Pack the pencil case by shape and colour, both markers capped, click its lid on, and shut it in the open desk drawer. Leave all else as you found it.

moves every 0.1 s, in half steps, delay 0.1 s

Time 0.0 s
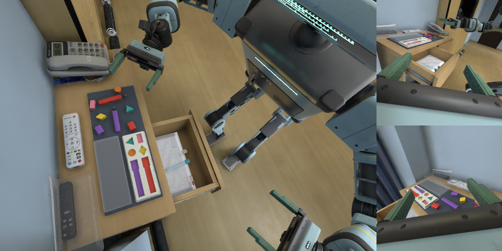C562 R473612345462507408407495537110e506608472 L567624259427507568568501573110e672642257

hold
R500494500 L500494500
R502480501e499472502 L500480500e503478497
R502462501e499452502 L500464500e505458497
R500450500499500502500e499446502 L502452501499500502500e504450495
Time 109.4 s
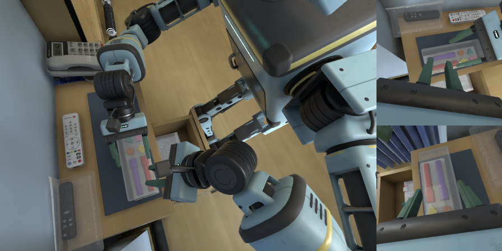C562 R483635291522573435405500468073e479608402 L495614277436577507511500599025e589573222

hold
hold
hold
R498506499
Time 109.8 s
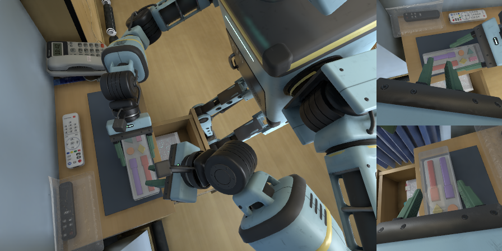C562 R485636292522573435405500468073e479610404 L495614277436577507511500599025e589573222

R497514497
R499516497
R500512500
R500508500
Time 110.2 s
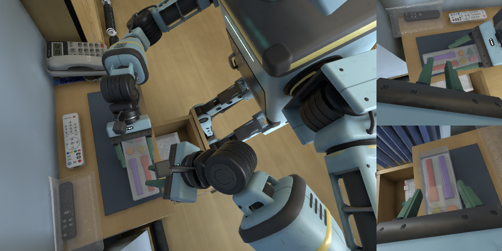C562 R485639291522573435405500468073e480611403 L495614277436577507511500599025e589573222

R500508500
R500510500
R500510500500502500500
hold
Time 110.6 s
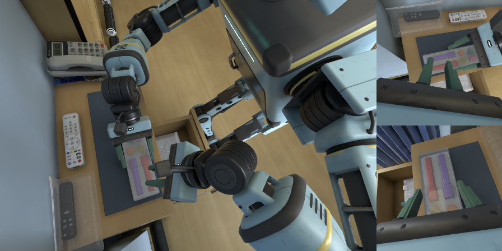C562 R485640291522573435405500468074e480612403 L495614277436577507511500599025e589573222

hold
hold
R499508502
R499514502
R500520500
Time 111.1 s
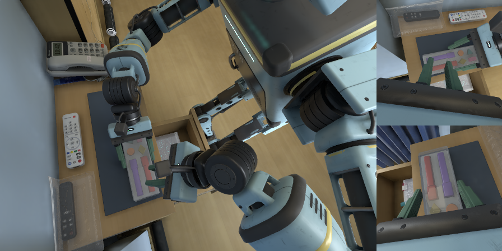C562 R485641291521572435405500469074e481612404 L495614277436577507511500599025e589573222

R500524500
R499528502
R499530502
hold
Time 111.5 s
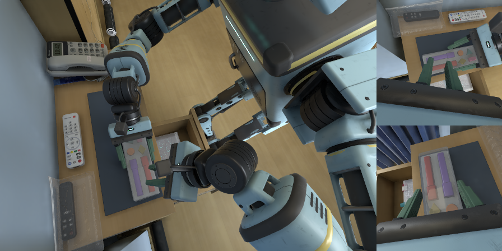C562 R485641291522571433405500469074e481613404 L496614277436576507511500599025e589573222

R499530502
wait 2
R499520502
R499506502
R499480502
R506454502 L498500499
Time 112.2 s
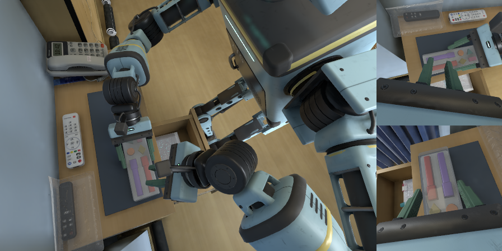C562 R485641291522572434405500469074e481613404 L496614277436577507511500599025e589573222

R532446511
R563460520
R582482528
R589496531
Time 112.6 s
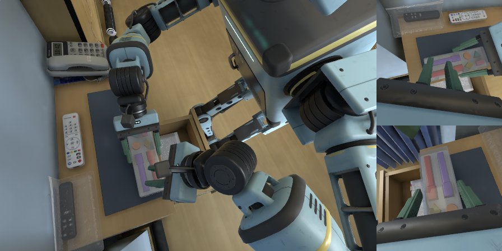C562 R491632294521573435405500469073e479610405 L495614277436577507511500599025e589573222

R591504531
R587508530
R570532523
R552560516
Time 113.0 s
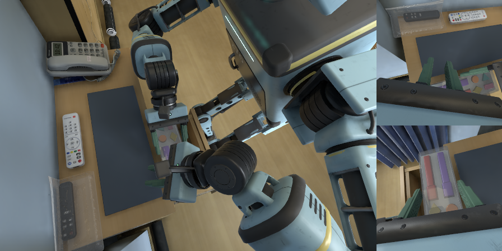C562 R511633300521573435405500469073e481615408 L495614277436577507511500599025e589573222

R531578510
R513588505
R504594501
R502590501
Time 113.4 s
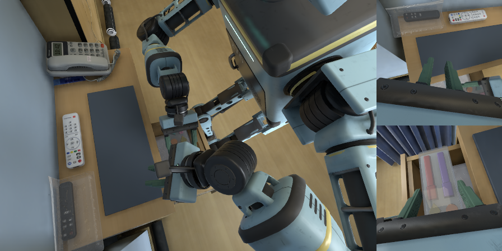C562 R519649303521573435405500469073e487624412 L495614277436577507511500599025e589573222

R500572500
R498552499
R499534502
R502522501
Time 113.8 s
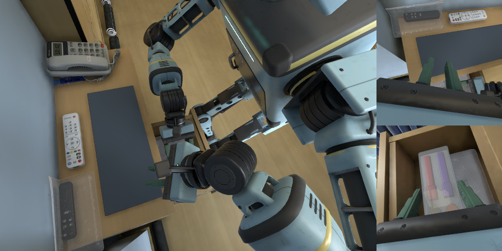C562 R519665303521573435405500469073e492630415 L495614277436577507511500599025e589573222

R500512500
R500506500
hold
hold
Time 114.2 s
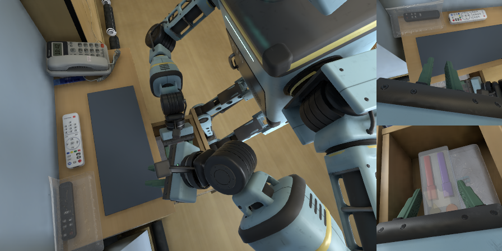C562 R519669303521573435405500469073e493631415 L495614277436577507511500599025e588573222

hold
R500500500500500500510
R500500500500500500509
hold
hold
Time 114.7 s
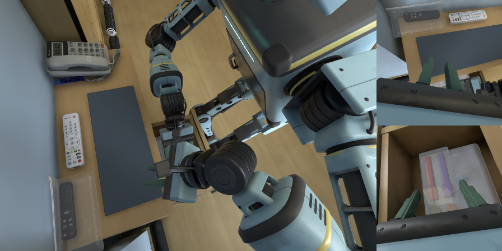C562 R519669303521573435405500469083e493631415 L495614277436577507511500599025e588573222

R500486500
R500462500
R500436500
R500414500
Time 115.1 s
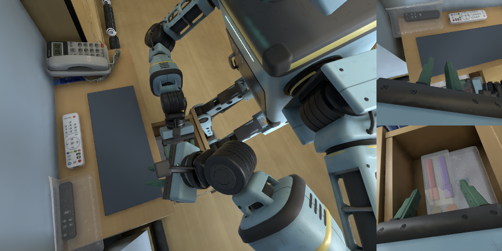C562 R519665303521573435405500469082e492630415 L495614277436577507511500599025e588573222

R500404500501502498500e469464481
R497400501
R492418510502516501500
R481452521504538501500
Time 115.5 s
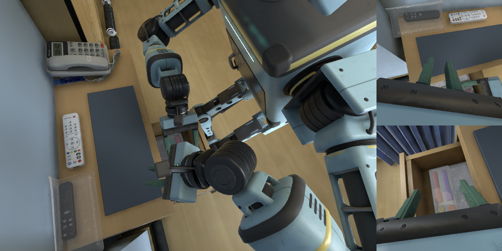C562 R518645303521573435405500470082e486623411 L495614277436577507511500599025e588573222

R471480530504552500500
R470494533503556499500
R470500533503558499500
R470502533504558500500
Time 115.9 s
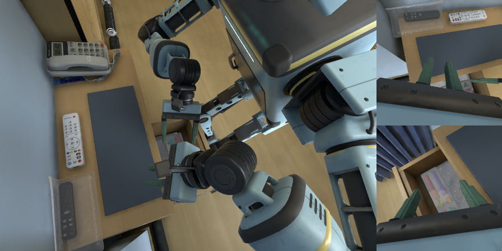C562 R513638309497575434400500505082e488625413 L495614277436577507511500599025e589573222

R475502531504550500500
R482502525503538499500e508506490
R488502515503524499500e497494492
Re496492494
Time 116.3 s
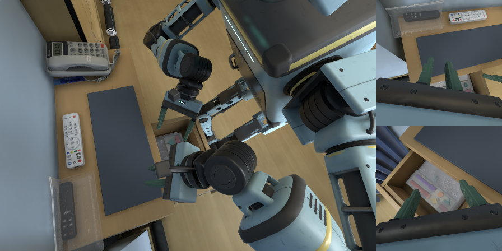C562 R508638316474576441409501541082e492629412 L495614277436577507511500599025e588573222

R500500500500502500500
hold
hold
B497500500
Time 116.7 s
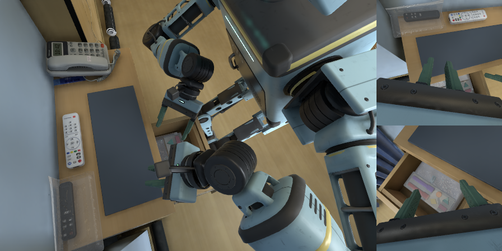C562 R507638316471576442411501546082e491628411 L495614277436577507511500599025e588573222

B486500500
B472500500
B459500500
B449500500
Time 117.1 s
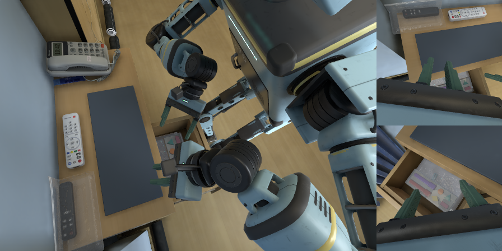C562 R512638318471577443411501545082e497628413 L500614278436577507511500599025e594573224

B442500500
B441500500
B443500500
B449500500
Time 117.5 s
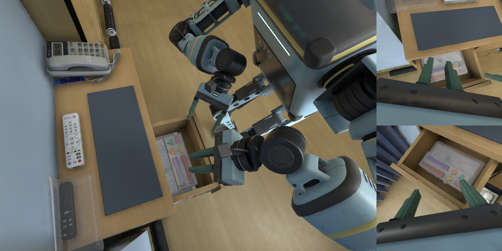C562 R536638326471576442411500545082e520628421 L524614286436577507511500599025e617573232

B459500500
B472500500
B486500500
hold
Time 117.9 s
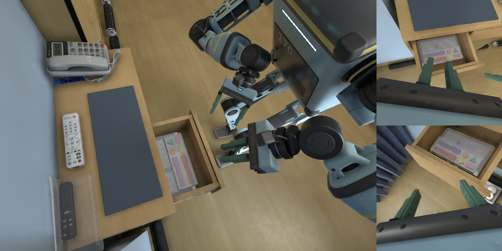C562 R554638332471576442411500545082e538628427 L542613293436576507511500599025e635573238

hold
hold
hold
hold
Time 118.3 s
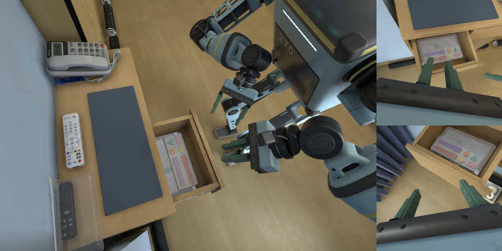C562 R554638332471577442411501545082e538628427 L542614292436577507511500599025e636573238

hold
hold
R502526501
R504554500
